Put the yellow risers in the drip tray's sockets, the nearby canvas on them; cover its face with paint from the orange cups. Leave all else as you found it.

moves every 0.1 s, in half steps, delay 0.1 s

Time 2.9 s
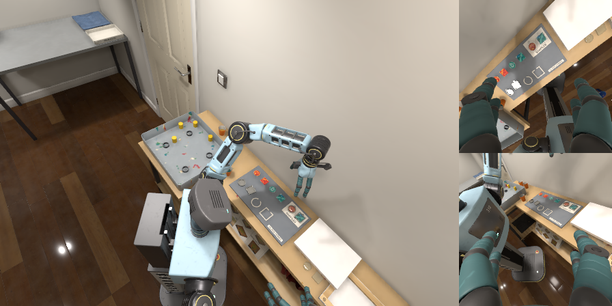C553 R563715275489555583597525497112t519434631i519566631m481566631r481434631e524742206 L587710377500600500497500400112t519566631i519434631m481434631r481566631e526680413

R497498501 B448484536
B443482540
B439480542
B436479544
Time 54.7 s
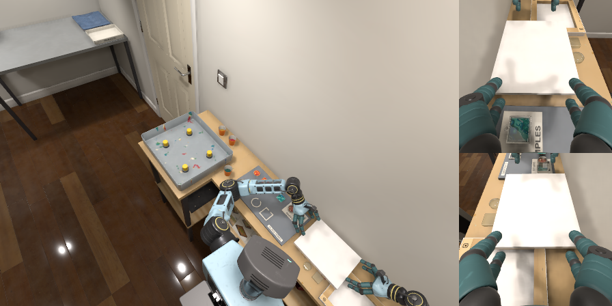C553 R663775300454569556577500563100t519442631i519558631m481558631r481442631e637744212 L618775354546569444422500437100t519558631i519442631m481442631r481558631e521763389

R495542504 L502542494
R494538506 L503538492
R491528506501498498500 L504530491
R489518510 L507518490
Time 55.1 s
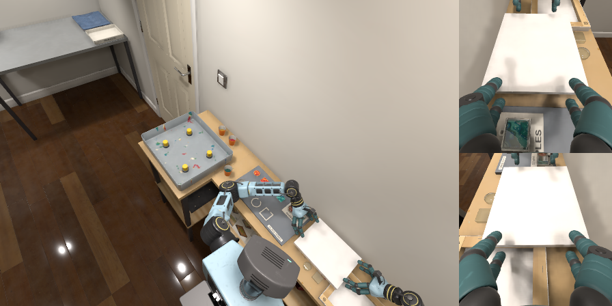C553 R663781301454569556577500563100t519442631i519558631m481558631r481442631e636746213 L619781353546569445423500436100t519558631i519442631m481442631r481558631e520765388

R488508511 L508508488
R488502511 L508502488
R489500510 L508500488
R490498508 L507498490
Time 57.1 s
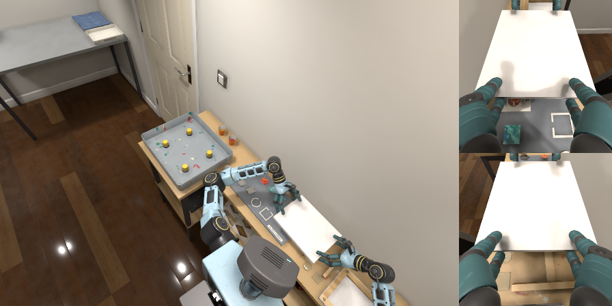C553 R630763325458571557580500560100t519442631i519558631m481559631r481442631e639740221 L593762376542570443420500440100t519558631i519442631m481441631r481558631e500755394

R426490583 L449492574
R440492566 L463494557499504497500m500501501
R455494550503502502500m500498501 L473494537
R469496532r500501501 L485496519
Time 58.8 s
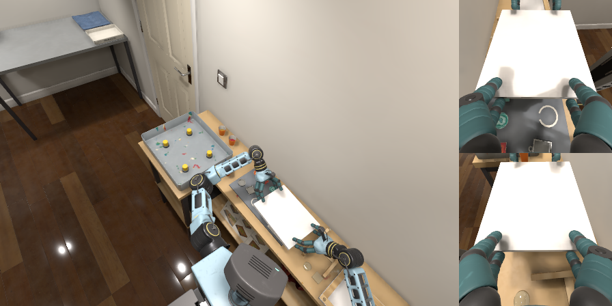C553 R605761334460571558582500557100t519442631i519558631m481558631r481441631e630739228 L569761386540570441418500443100t519558631i519442631m481442631r481559631e485751388

B438500500
Rr500503501 B436500500
Lm500502501 B437500500
Lr500496501 B441500500
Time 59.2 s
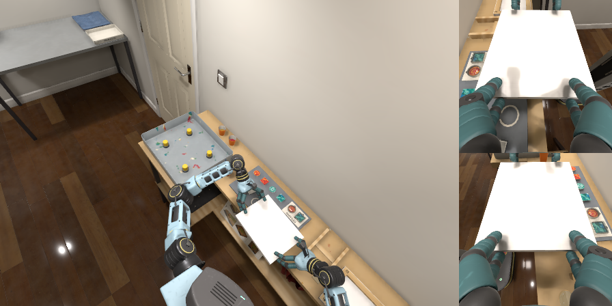C553 R585761320460570559582500557100t519442631i519558631m481559631r481441631e608739213 L549761372540570441418500443100t519558631i519442631m481442631r481559631e464751373

Rr500504502 B448500500
B457500500
Lm500502501 B467500501
Rm500495501 B479500501
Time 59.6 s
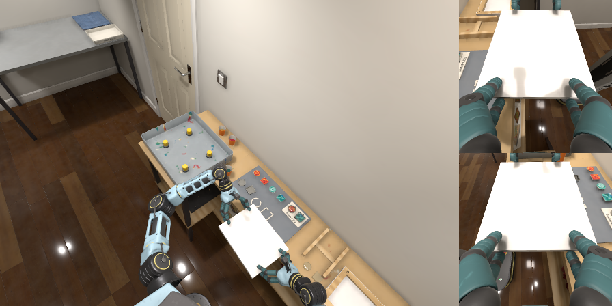C553 R564761306460570559582500557100t519442631i519558631m481559631r481441631e589739200 L529760358540570441418500443100t519558631i519442631m481442631r481558631e445752360

Lr500496501
B499501499
Lr500495501 B501502500
Lm500503501 B500504500
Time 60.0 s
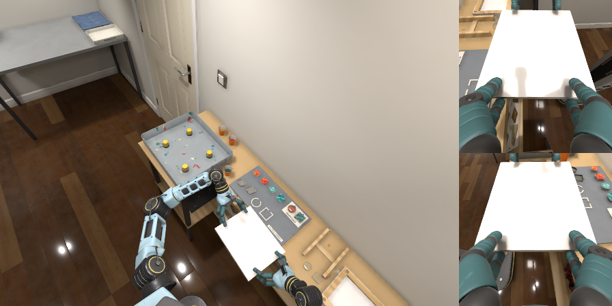C553 R562761305460570558582500557100t519442631i519558631m481558631r481441631e585739198 L526761356540570441418500443100t519558631i519442631m481441631r481558631e440752357

Rm500495502r500505501 B500506501
B500507500
B500508500
B500509501
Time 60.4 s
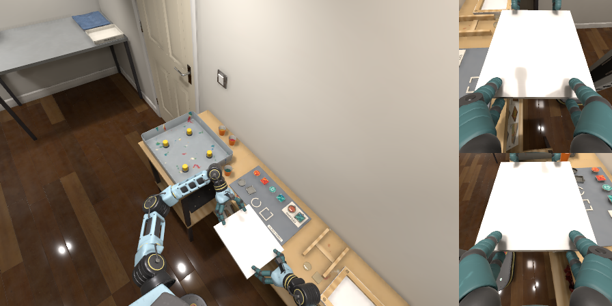C553 R560761306460571558582500557100t519442631i519558631m481559631r481442631e584739199 L524761358541570441418500443100t519558631i519442631m481441631r481558631e439751359

B501510501
Rm500494501 B501510501
Lm500504501 B500510500
B500510501
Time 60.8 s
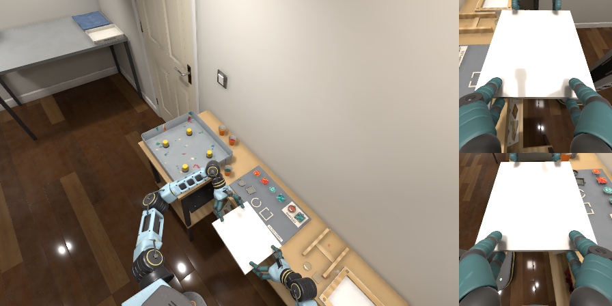C553 R558761311460571558582500557100t519442631i519558631m481559631r481442631e582739203 L522761362541570441418500443100t519558631i519442631m481441631r481558631e436752363

Rm500493501 B500510501
Rr500505501 Lr500495502 B501509501
Lm500504501 B501508500
B500507500
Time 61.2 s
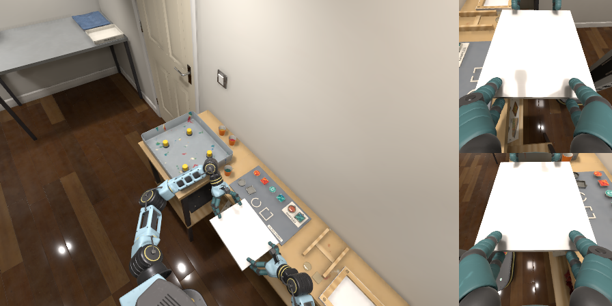C553 R555761314460571558582500557100t519442631i519558631m481558631r481441631e579739207 L519761366541570442418500443100t519558631i519442631m481442631r481559631e434752366

B500506500
Lm500504501 B500504500
Rr500506501
B500501500
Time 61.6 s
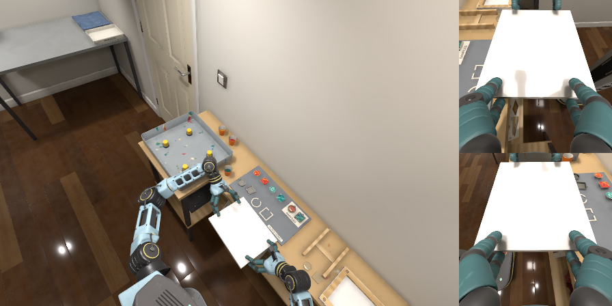C553 R554761316460571558582500557100t519442631i519558631m481558631r481441631e578739209 L518761368541570442418500443100t519558631i519442631m481442631r481559631e432752368

Rm500493502
Rr500507502 B500502501
Lr500494501 B500504501
B500506500
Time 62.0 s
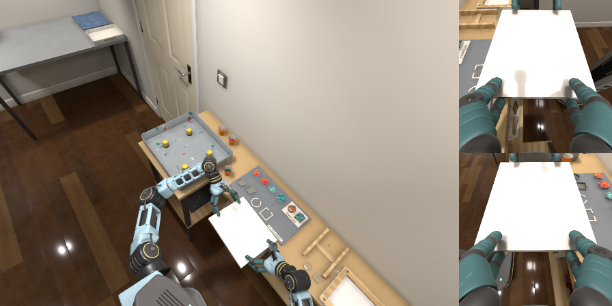C553 R554761316459570558582500557100t519442631i519558631m481558631r481441630e578739209 L518761368541570442418500442100t519558631i519442631m481442631r481559631e432752368

Lr500493501 B500508500
B501509501
Rr500507502 B501509501
B500509501
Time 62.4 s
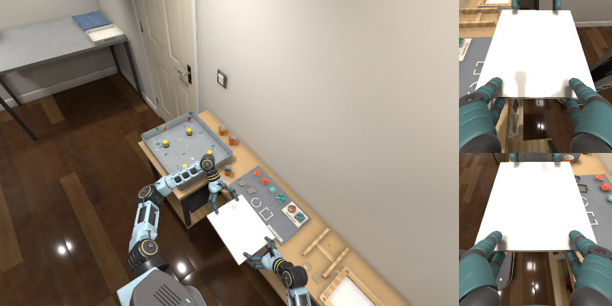C553 R552761320459570558582500557100t519442631i519558631m481559631r481441631e576739212 L516761371541570442418500442100t519558631i519442631m481442631r481558631e430752371

B500510500
Rm500492503 Lr500493502 B500510500
Rr500507502 B501510501
B501510501
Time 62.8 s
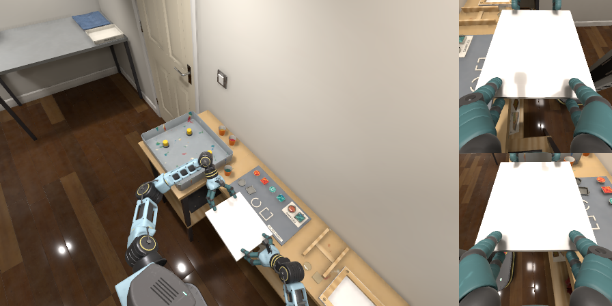C553 R549761323459570558582500557100t519442631i519558631m481559631r481442631e574739216 L513761375541570442418500442100t519558631i519442631m481441631r481558631e428752375

Rr500507502 Lm500505501 B500509501
B500508500
Lr500493502 B500507500
Rm500491501 B500506500
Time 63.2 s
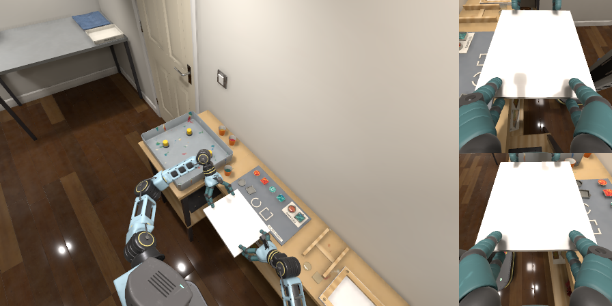C553 R547761327459571558582500558100t519442631i519558631m481559632r481442631e572739220 L511761378541570442418500442100t519558631i519442631m481441631r481558631e425752378

B500504501
hold
hold
Rr500508502 B500501500
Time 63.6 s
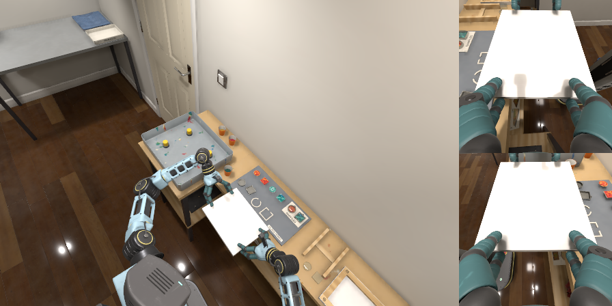C553 R546761328459571558582500558100t519442631i519558631m481558631r481441631e571739221 L510761380541570442418500442100t519558631i519442631m481442631r481559631e424752379

Lm500505502 B500503500
Lr500492503 B500505500
B501506500
B501507500
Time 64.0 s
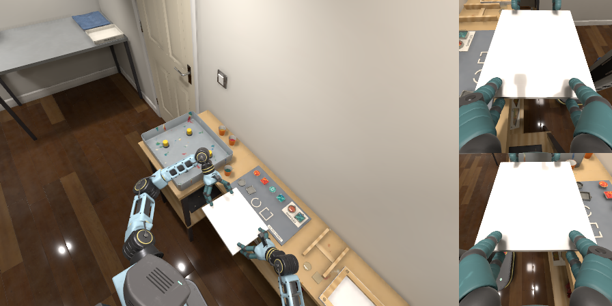C553 R545761329459570558582500558100t519442631i519558631m481558631r481441631e570739222 L509761380541570442418500442100t519558631i519442631m481442631r481558631e423752380

Rr500509502 Lr500492502 B500508501
Rm500491502 B500509501
B500510501
Lr500492501 B501510500
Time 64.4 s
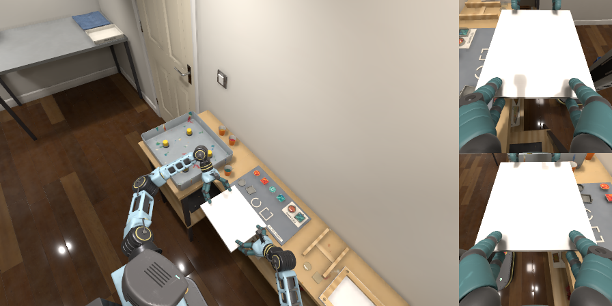C553 R544761332459570558581500558100t519442631i519558631m481558631r481441631e568739225 L507761383541570442418500442100t519558631i519442631m481442631r481558632e421752383

B501510500
Lm500506501 B500510501
B500510501
B500509501
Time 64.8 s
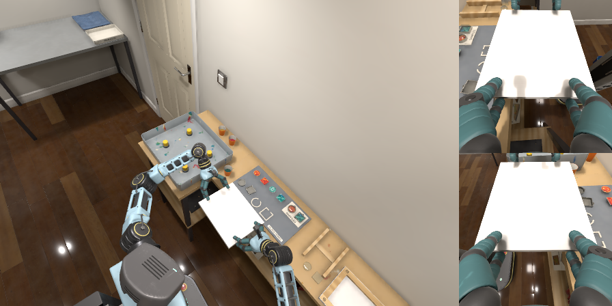C553 R541761336459570558581500558100t519442631i519558631m481558631r481441631e566739229 L504761388541570442419500442100t519558631i519442631m481441631r481558631e419752387

B500508500
Rr500510502 B500507500
Rm500490502 B501505500
B501503501
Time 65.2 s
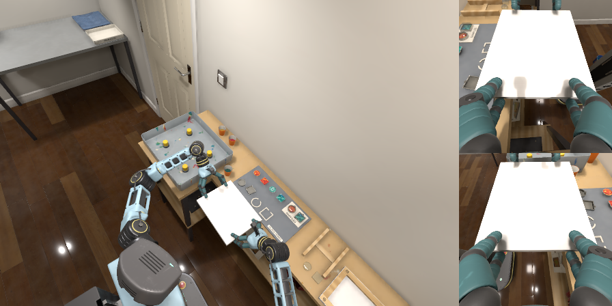C553 R539761339459571558581500558100t519442631i519558631m481558631r481441631e564739232 L502761390541570442419500442100t519558631i519442631m481442631r481558631e417752390

B500502501
hold
B500501500
Rm500493502 B500503500
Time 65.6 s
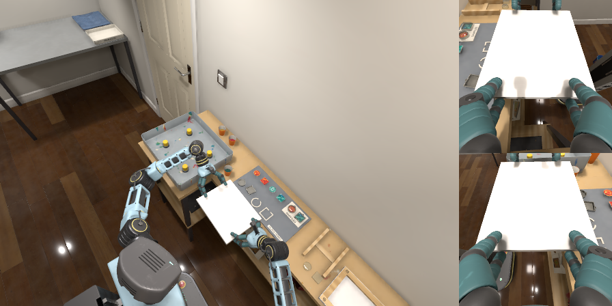C553 R538761340459571558581500558100t519442631i519558631m481556631r481443631e564739233 L502761391542570442419500442100t519558631i519442631m481441631r481558631e416752390

Lm500507502 B500505500
Rm500495501r500507501 B500506500
Rm500496501 Lm500508502 B501507500
Rm500497501r500505501 B501508501
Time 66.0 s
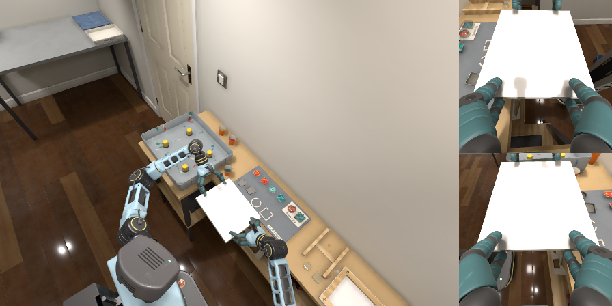C553 R537761342459571557581500559100t519442631i519558631m481554632r481445631e563739235 L500761393542570442419500441100t519558631i519442631m481441631r481557631e415751392

Rm500498500 B500509501
Rm500499500r500504501 Lm500509502 B500510501
Rm500499500 B500510500
Rm500501500r500503501 B501510500
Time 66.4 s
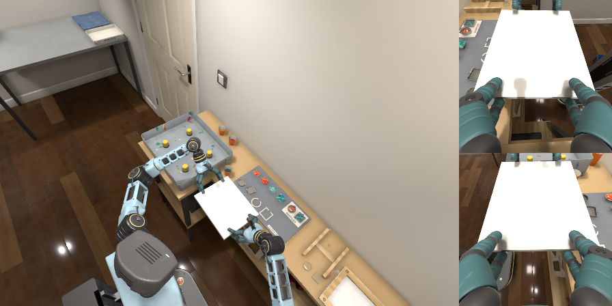C553 R535761345458571557581500559100t519442631i519558631m481554632r481445631e561739238 L498761396542570442419500441100t519558631i519442631m481441631r481557631e412751395

Rr500502501 Lm500510502 B501510501
Rm500502500 Lr500494502 B500510501
Rm500503500r500501501 B500509501
Rm500504500 Lm500510502 B500508500
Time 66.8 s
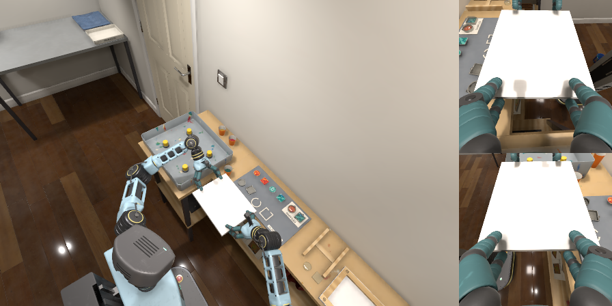C553 R532761349458571557581500559100t519442631i519558631m481554632r481445631e558739242 L496761400542570443419500441100t519558631i519442631m481441631r481558631e410751399

Rm500505499r500500501 B500506500
Rm500506499 Lm500510502r500493501 B500505500
Rr500499500 B500504501
Rm500506499
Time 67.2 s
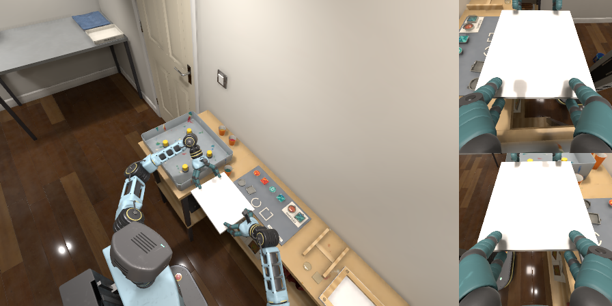C553 R531761351458571557581500559100t519442631i519558631m481556632r481444632e557739245 L494761402542570443419500441100t519558631i519442631m481442631r481558631e408751401

hold
Rr500499500 B501501500
Rm500504499 B501503500
Rm500503499 B500505500
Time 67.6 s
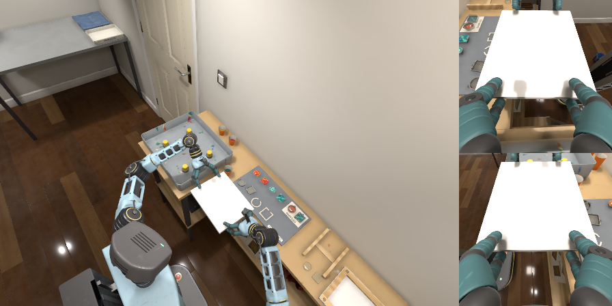C553 R530761352458570557581500559100t519442631i519558631m481559631r481443631e556739245 L494761403542570443419500441100t519558631i519442631m481442631r481559631e408752401

Lr500492502 B500506500
Rm500501499 B500508500
Lm500510503 B500509501
B500509501
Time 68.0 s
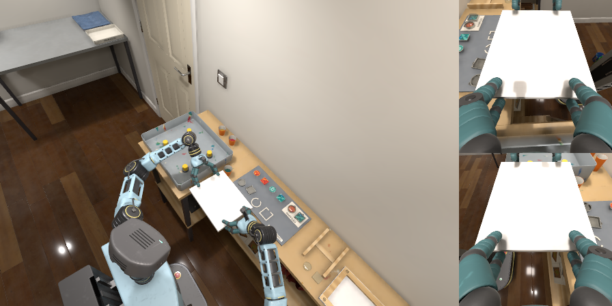C553 R529761354458570557581500559100t519442631i519558631m481561630r481442631e555739248 L492761405542570442419500441100t519558631i519442631m481442631r481559631e406752404

Rm500499500 B501510501
Rm500499501 Lr500491502 B501510500
Lr500491503 B500510501
Rm500498501 Lm500509502 B500510501
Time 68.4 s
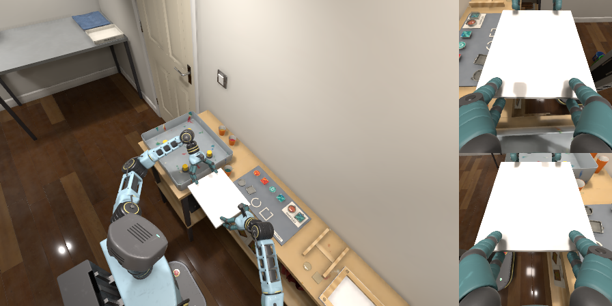C553 R526761358458571557581500559100t519442631i519558631m481560630r481441631e553739251 L489761409542570443419500441100t519558631i519442631m481442632r481559631e404752407

Rm500498501 B500510501
Lr500490502 B501509500
Rm500497501r500502500 Lm500509501r500490502 B501507500
B500506500
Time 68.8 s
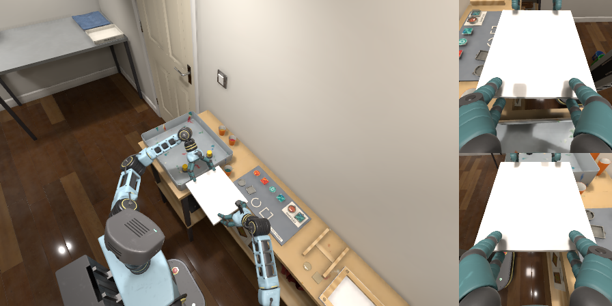C553 R524761362458571557581500559100t519442631i519558631m481560630r481441631e550739255 L486761413542570443420500441100t519558631i519442631m481442632r481559631e401752410

B500505501
Rm500496502r500503501 Lm500508501r500489502 B500504501
hold
Rm500495502
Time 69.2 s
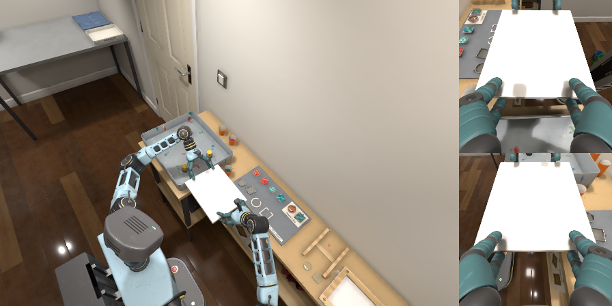C553 R522761364458570557581500559100t519442631i519558631m481560631r481441631e549739257 L485761414542570443420500440100t519558631i519442631m481444631r481558631e399752412

Lm500505501 B500501500
Rm500494501r500503501 B500503500
B500505500
Rm500493501 Lm500504502 B500507500
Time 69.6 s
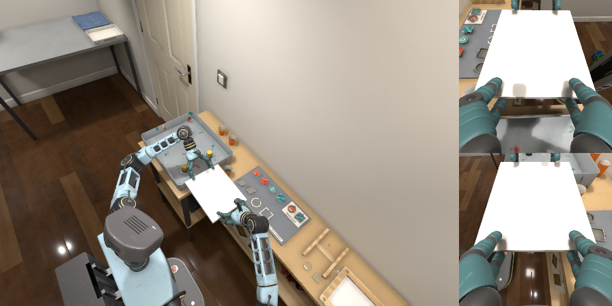C553 R523761364458570557581500559100t519442631i519558631m481560631r481441631e549739258 L485761414542570443420499441100t519558631i519442631m481444631r481558631e399752413

B501508500
Lm500503502r500491502 B501509501
Rm500492502r500504501 Lm500503501 B500509501
B500510501
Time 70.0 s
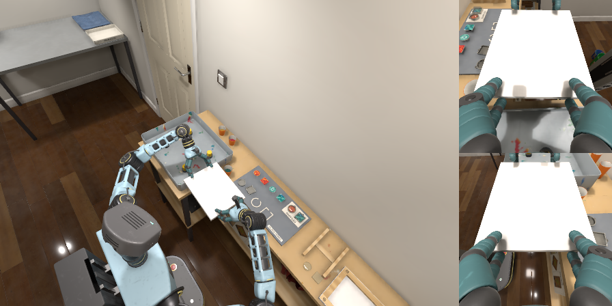C553 R520761367458570557581500559100t519442631i519558631m481560630r481441631e547739261 L483761418542570443420500441100t519558631i519442631m481444632r481557631e397752416

Lm500503500r500492502 B501510500
Rm500491503 Lm500502500 B501510500
Rr500505502 Lr500493502 B500510501
Rm500490503 B500510501
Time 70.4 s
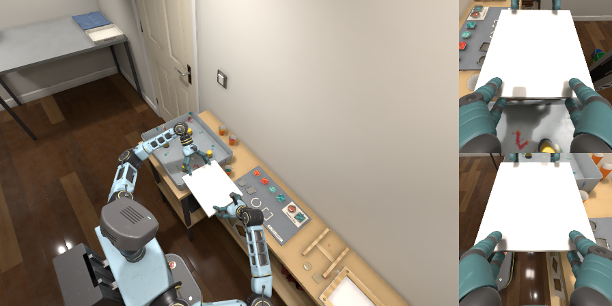C553 R518761371458570557581500559100t519442631i519558631m481560630r481441631e545739264 L480761422542570443420500441100t519558631i519442631m481444632r481557631e395752419

Lm500501501 B500509501
Rm500490502 Lm500501500 B500507500
Rm500490502 Lm500500501 B500506500
Rm500489502r500506501 Lm500499500 B501505500
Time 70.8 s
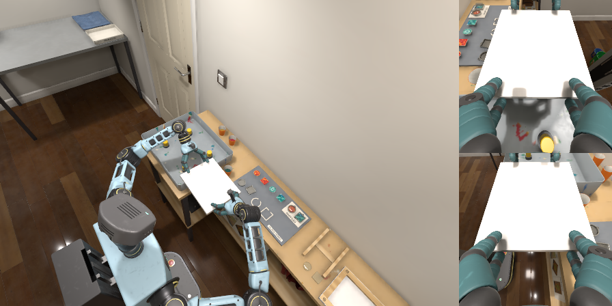C553 R515761374458571557580500559100t519442631i519558631m481560631r481441631e543739268 L478761424542570443420500440100t519558631i519442631m481444632r481557631e392752422

Lr500494501
B500501500
Rm500488502
Rr500507502 Lr500495501 B500502500
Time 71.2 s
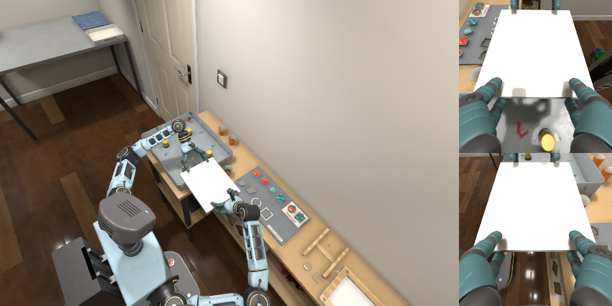C553 R515761375458570557581500559100t519442631i519558631m481560631r481441631e542739269 L477761426542570443420499441100t519558631i519442631m481443632r481557631e392752423

Lm500499499 B500504501
B500505501
Rm500487503 Lm500498499r500496501 B500506501
Rr500507502 B500508500
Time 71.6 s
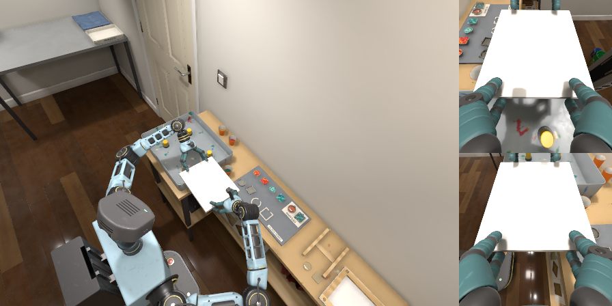C553 R514761377458570557580500560100t519442631i519558631m481558631r481441631e541739270 L476761427542570443420500440100t519558631i519442631m481443631r481557631e391752424

Lm500498500 B501509500
Rr500507502 B501510500
Lm500497500r500497501 B500510501
B500510501
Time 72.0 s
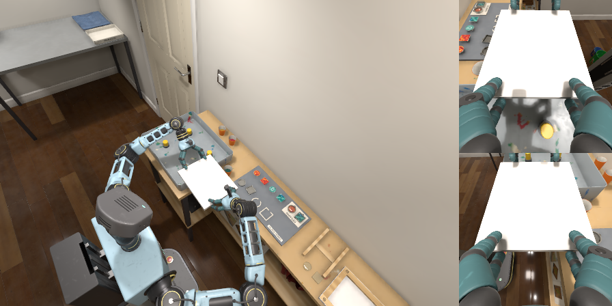C553 R512761380458570557580500560100t519442631i519558631m481558631r481441631e539739273 L474761430542570443420500440100t519558631i519442631m481443631r481557631e388752427

Rr500508501 B501510501
Lr500498501 B501510501
Rm500489503 B500509501
B500508500
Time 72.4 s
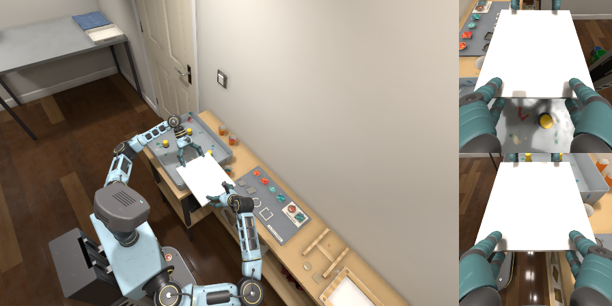C553 R509761384458570557580500560100t519442631i519558631m481558631r481442631e537739277 L471761434542570443420500440100t519558631i519442631m481441631r481557631e386752431

B500507500
Rm500489502 B500506500
B500505501
B500503500
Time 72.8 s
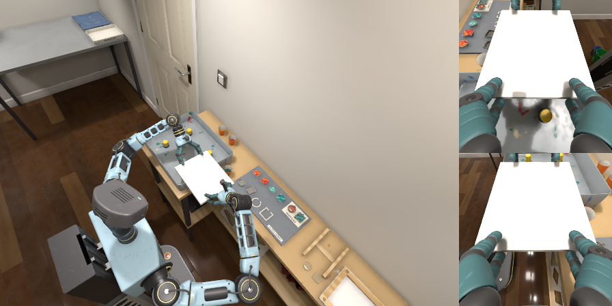C553 R507761386458570557580500560100t519442631i519558631m481558632r481442631e535739280 L469761436543570443420500440100t519558631i519442631m481441631r481558631e383752433

Lr500498501
Rr500507502 Lm500500501 B500501500
Lm500501500 B500502500
Rm500492501 B501504500
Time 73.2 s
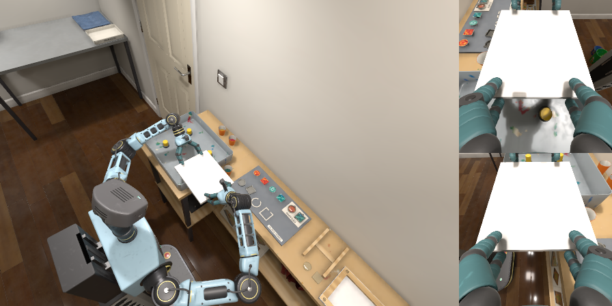C553 R507761386457570557580500560100t519442631i519558631m481555632r481443631e534739281 L469761437543570443420500440100t519558631i519442631m481441631r481557631e383752434

Rm500494501 B501505501
Rm500496501r500505502 B500507501
Rm500497501 B500508501
Rm500498501 Lm500501501 B500509500
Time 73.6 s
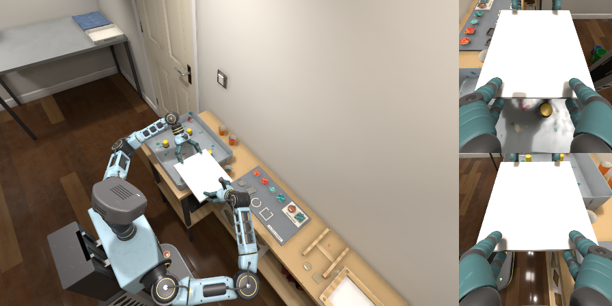C553 R506761389457571556580500560100t519442631i519558631m481553632r481443631e533739283 L467761439543570443420500439100t519558631i519442631m481441631r481558631e381752436

Rm500499500r500504501 Lm500502501 B500509500
Rm500499500 B500510501
Rm500500499 B501510501
Rm500501500r500503501 Lr500499500 B501510501
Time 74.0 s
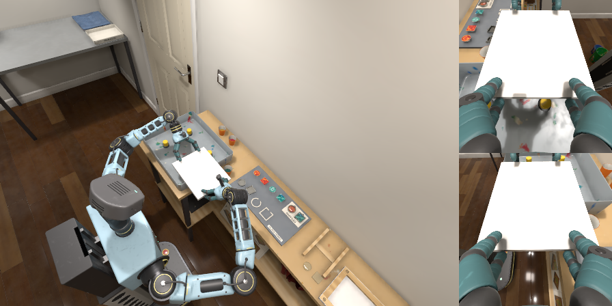C553 R502761392457571556579500561100t519442631i519558631m481554632r481444632e531739286 L464761443543570444421500439100t519558631i519442631m481441631r481558631e379751439

Rm500502500 Lm500503501 B501510500
Rr500502501 B500510500
Rm500503500 B500508501
Rr500501500 B500507501
